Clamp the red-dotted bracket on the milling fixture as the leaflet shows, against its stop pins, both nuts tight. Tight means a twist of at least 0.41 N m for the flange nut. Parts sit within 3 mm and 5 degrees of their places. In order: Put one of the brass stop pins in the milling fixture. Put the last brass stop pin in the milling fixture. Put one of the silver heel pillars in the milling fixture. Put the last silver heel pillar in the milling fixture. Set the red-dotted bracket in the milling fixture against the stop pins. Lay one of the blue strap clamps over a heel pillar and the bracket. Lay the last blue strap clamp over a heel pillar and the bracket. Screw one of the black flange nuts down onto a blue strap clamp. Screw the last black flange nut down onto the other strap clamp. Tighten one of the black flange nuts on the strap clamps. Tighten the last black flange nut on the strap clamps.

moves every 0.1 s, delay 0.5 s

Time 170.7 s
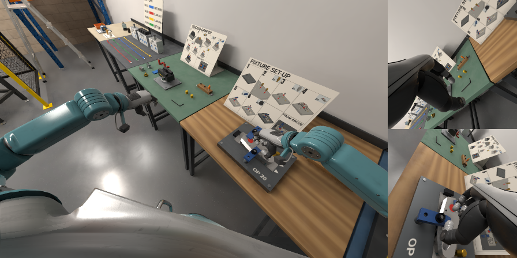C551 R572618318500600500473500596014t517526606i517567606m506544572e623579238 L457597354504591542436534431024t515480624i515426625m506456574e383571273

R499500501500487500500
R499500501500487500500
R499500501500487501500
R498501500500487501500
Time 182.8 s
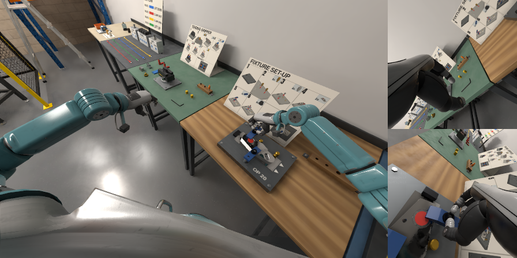C551 R579627348501600500459501591005t516532607i519559608m506544567e611579259 L457596355504591542436534431024t515480624i515426625m506456574e383571273

R500501501500515500500
R500501501501515500500
R500501501501516500500
R500501501500516501500
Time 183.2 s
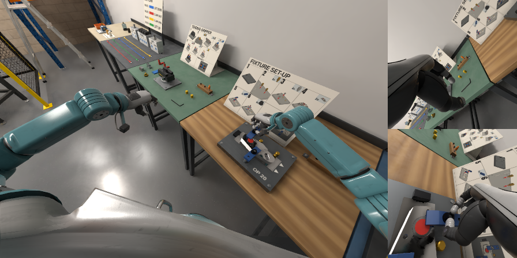C551 R579627348500600500488500599005t516532607i519559608m507544564e610582257 L457596355504591542436534431024t515480624i515426625m506456574e383571273

R501501501500515501500
R501502501500515500500
R501502501500516500500
R501502501500516500500t507520486
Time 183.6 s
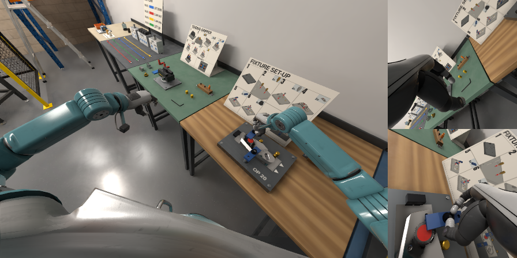C551 R579627348500600500511500599005t516532608i519559608m506545563e608584257 L457596355504591542436534431024t515480624i515426625m506456574e383571273

R501502501500516500500
R501502501500516500500
R501502501500516500500
R501502501500516499500e490500508
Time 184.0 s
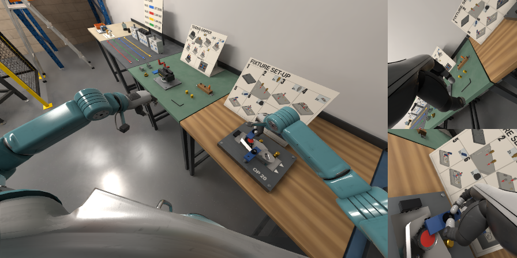C551 R579627347500600500532500595005t515532608i519559608m506545563e604586259 L457596355504591542436534431024t515480624i515426625m506456574e383571273

R501502501500516500500
R501502501500516500500
R501502501499515500500
R501502501499510500500
